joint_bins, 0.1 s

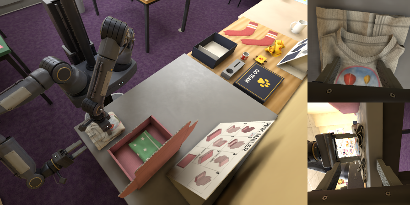R joints 75 70 36 79 10 91 -47, 354 -323 21, 0 100 -3, 0 -3 -100, 69. L joints -47 67 6 84 -25 48 -20, 354 -182 23, 0 1 -100, -100 0 0, 70. Torso joints 503. Base. Camera 789 -251 832, -39 39 -83, 68 73 2

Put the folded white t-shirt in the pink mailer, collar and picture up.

128 128 128 128 128 128 128 160 126 132 129 120 129 132 129 162 128 128 128 128
